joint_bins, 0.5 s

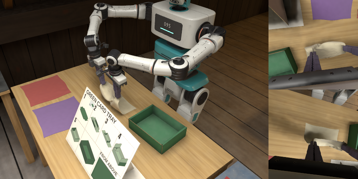R joints 94 37 -104 89 -77 77 -130, 483 -159 120, -10 13 -99, 2 99 13, 3. L joints 81 11 -85 73 -90 88 59, 487 0 120, -11 -12 -99, -2 -99 12, 3. Torso joints 395. Base. Camera 1053 871 920, -50 -64 -59, -79 62 0

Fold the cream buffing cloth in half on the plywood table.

127 128 128 127 128 128 128 8 128 128 128 127 128 128 127 6 128 128 128 128
